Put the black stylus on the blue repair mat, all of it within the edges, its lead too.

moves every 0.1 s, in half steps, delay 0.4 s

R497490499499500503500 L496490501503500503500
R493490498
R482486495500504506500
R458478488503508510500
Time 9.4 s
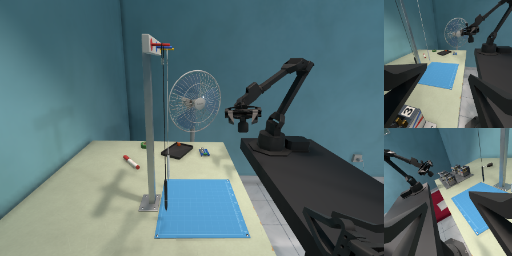C519 R548555430479518404403510523066 L550558313466513593590534528066

R427464477506512517500
R397448462507518523500
R372430449509524527500
R354410432508530531500
R342390417504534532500
R344372402502538531500
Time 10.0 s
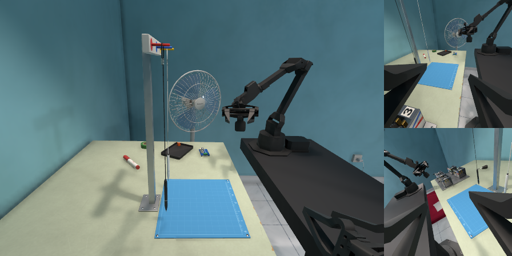C519 R540553428473520406404504528066 L550558313466512593590534528066

R355356390497542528500
R372344380491544524500
R397340372487544519500
R426344371483542512500
R456356373480538504500
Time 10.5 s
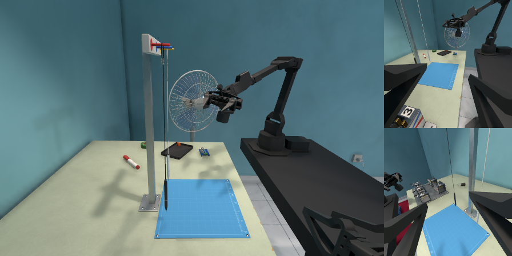C519 R510535413448518416414486550066 L550558313466512593590534528066

R484370381479534499500
R506388395479528494500
R523406408482524489500
R532424424484518489500
R533436441486514490500
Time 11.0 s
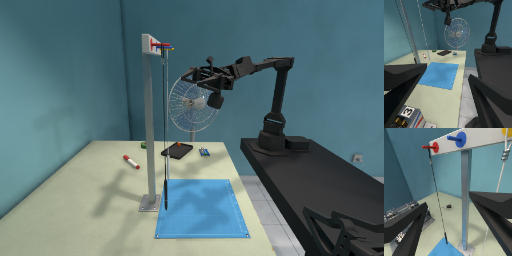C519 R495511388426508433433486573066 L550558313466512593590534528066

R529448459489510493500
R522458476
hold
hold
hold
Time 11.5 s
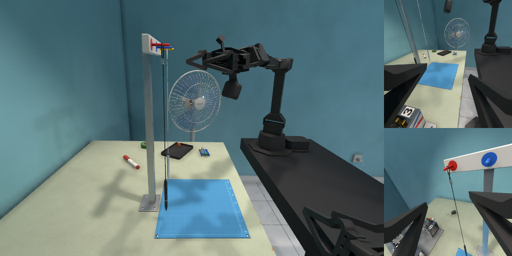C519 R499501373419510442442497581066 L550558313466512593590534528066

hold
R491472499494500502464
R473474496
R449476493495500504500
R427476494
R413476491
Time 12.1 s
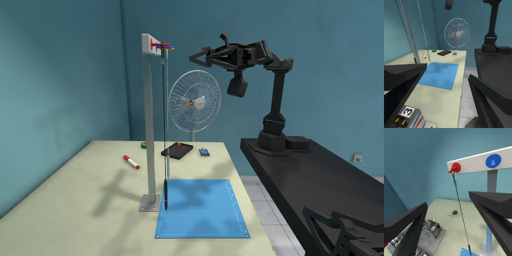C519 R500500372418511444443499582066 L550558313466512593590534528066

R413476486
R426476480
R441476481
R458472486
R473470494
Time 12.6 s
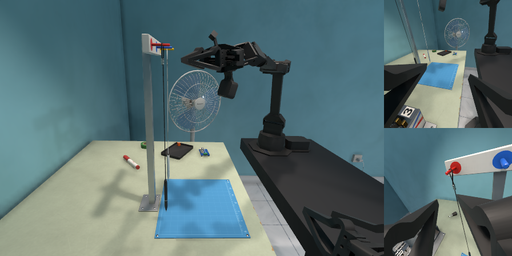C519 R491501368418512444443498582030 L550558313466512593590534528066

R484468501
R491466505493500504470
hold
hold
hold
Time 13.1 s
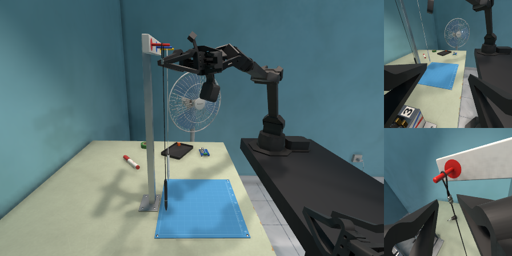C519 R479502363418512443443499582030 L550558313466512593590534528066

hold
R500468513
hold
hold
hold
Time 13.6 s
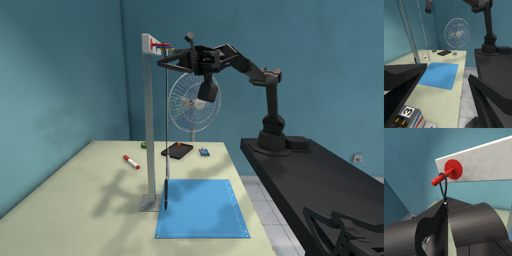C519 R478502362419511443442500582000 L550558313466512593590534528066

hold
R506458513
R514448512
R531442511
R549436509
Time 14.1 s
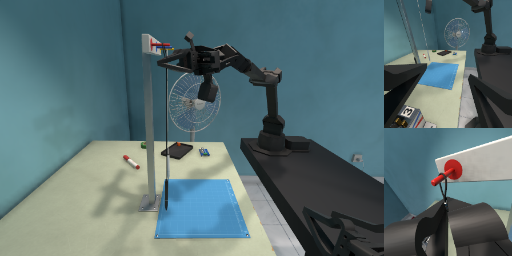C519 R478502362419511443442500582000 L550558313466512593590534528066

R570434507
R587432507
R589438509
R582446511
R561450514
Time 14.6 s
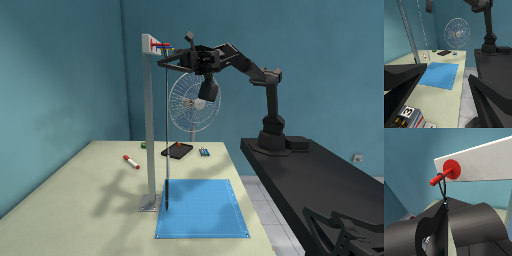C519 R480502363418513444444500583000 L550558313466512593590534528066

hold
hold
hold
hold
hold
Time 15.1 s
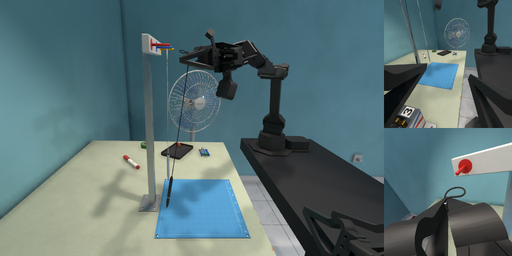C519 R492501362418513444443500582000 L550558313466512593590534528066

hold
hold
hold
hold
hold
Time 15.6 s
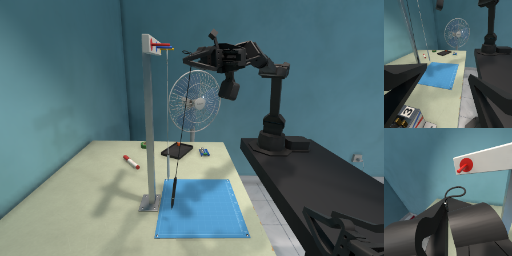C519 R492501362418513444443499582000 L550558313466512593590534528066

hold
hold
hold
hold
hold
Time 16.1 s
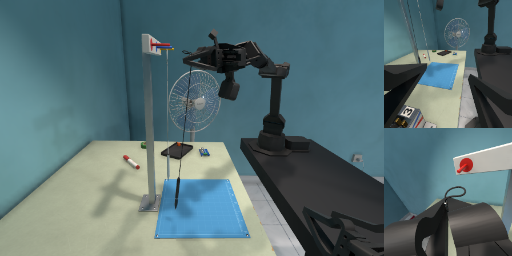C519 R492501362418513444443499582000 L550558313466512593590534528066

hold
hold
hold
hold
hold
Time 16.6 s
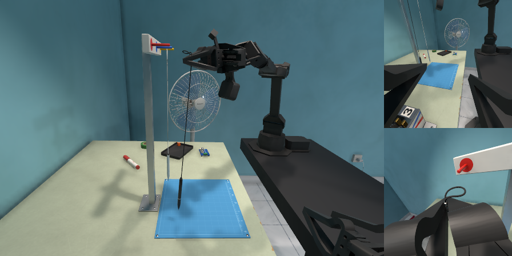C519 R492501362418513444443499582000 L550558313466512593590534528066

hold
hold
hold
hold
hold
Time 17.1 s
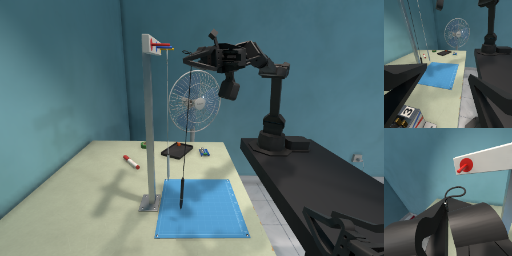C519 R492501362418513444443499582000 L550558313466512593590534528066

hold
hold
hold
hold
hold
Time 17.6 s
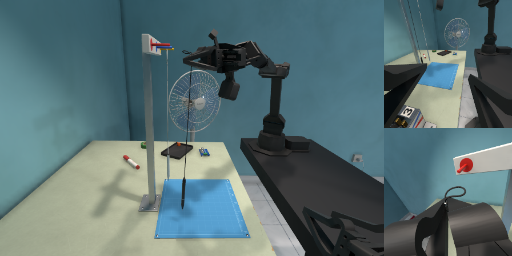C519 R492501362418513444443499582000 L550558313466512593590534528066

hold
hold
hold
hold
hold
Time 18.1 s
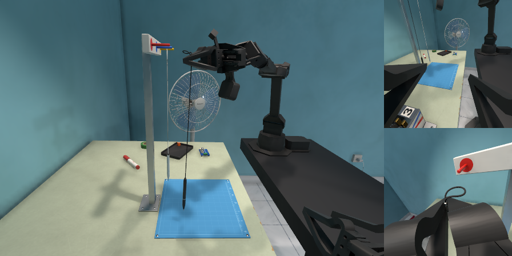C519 R492501362418513444443499582000 L550558313466512593590534528066

hold
hold
hold
R521456518494500502500
R528466527497502497500
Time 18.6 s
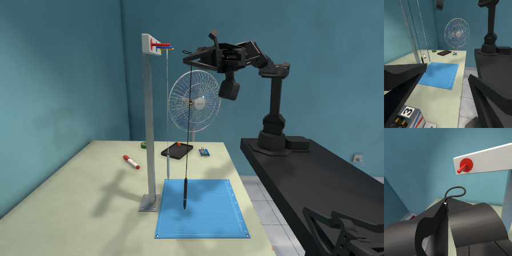C519 R492501362418513444443499582000 L550558313466512593590534528066

R540486539502506487500
R555502552508510479500
R570518566512512471500
R582528578515512468500
R589534587515512468500
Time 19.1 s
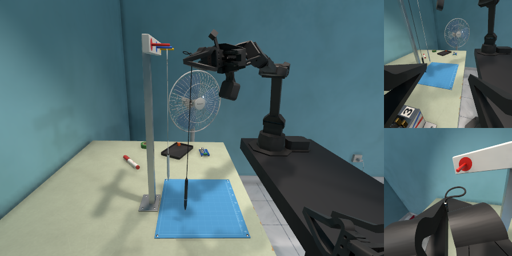C519 R493502363418514444444499583000 L550558313466512593590534528066

R590540588513510470500
R579556581510510473500
R563572572508510474500
R544586557507508477500
R526594546508508480500
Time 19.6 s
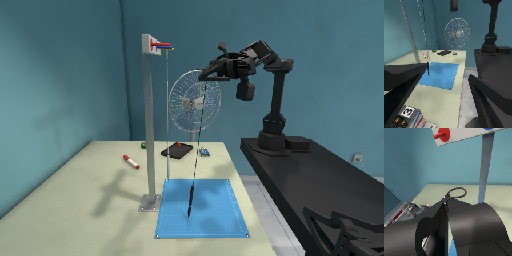C519 R505514376420540456452501588000 L550558313466512593590534528066

R510596543505506484500
R494598546504506486500
R479596551503508489500
R466594551501508489500
R457598543501506491500
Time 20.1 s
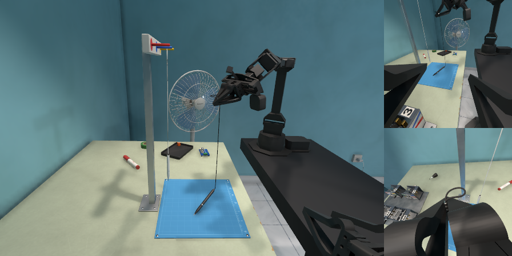C519 R514535387426558465458500591000 L550558313466512593590534528066

R450606535504504492500
R447612524504504492500
R444612514503504495500
R444614502503504495500
R446614490503502495500
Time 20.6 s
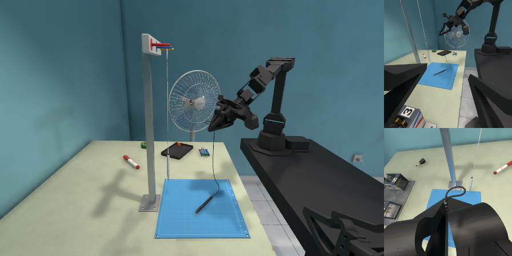C519 R510557395431566470461501592000 L550558313466512593590534528066

R453616479
R459606465499500498500
R469596456498500501500
R478588451500500500500
R488572449
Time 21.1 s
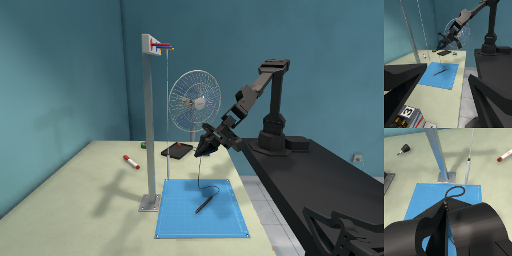C519 R501583397435572475464500593000 L550558313466512593590534528066

R496552449499498503500
R500530456
R499512465
R496498474
hold
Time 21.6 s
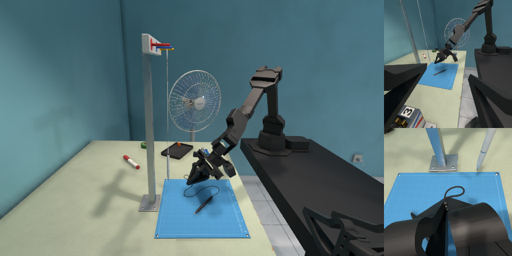C519 R497604392437574478466499594000 L550558313466512593590534528066

hold
hold
R494478483495498504526
hold
hold
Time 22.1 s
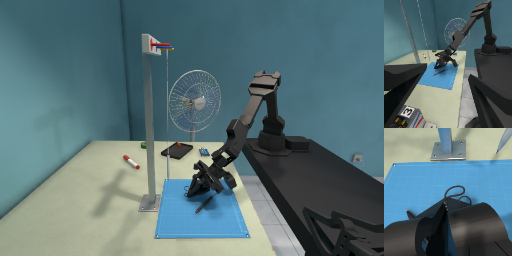C519 R497611388437574478465499594000 L550558313466512593590534528066

hold
R498476486497498503505
R508460491495498504500
R521440501496498506509
R538406519494500508500
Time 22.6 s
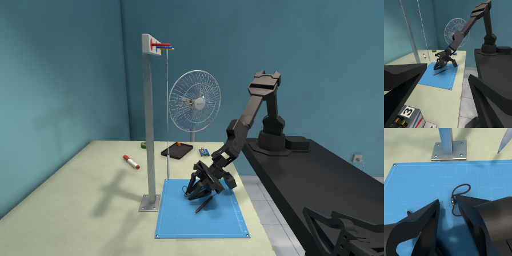C519 R497611388437574478465499594026 L550558313466512593590534528066

R551372534492500513508
R555356552490498516500
R554358569490498516509
R545368586492498515500
R537380600492500513507
